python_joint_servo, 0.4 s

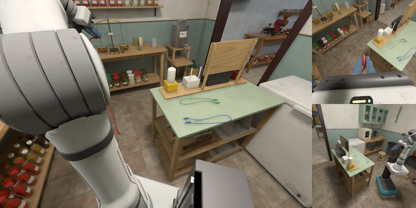R joints 42 0 79 -39 72 55, 338 -427 1372, -6 -75 -66, -100 8 -1, 12. Torso joints 438. Base. Head -75 40. Camera -54 68 1479, 20 -74 -64, -97 -26 0
arm.servo_j([0.732, -0.007, 1.375, -0.673, 1.251, 0.966])
arm.gripper.move(0.012)
torso.move(0.438)
base.move(0.000, 0.000, 0.000)
head.move(-1.308, 0.700)

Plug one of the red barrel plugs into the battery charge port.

arm.servo_j([0.731, -0.006, 1.373, -0.674, 1.251, 0.967])
arm.gripper.move(0.000)
base.move(0.013, -0.001, -0.039)
head.move(-1.305, 0.699)
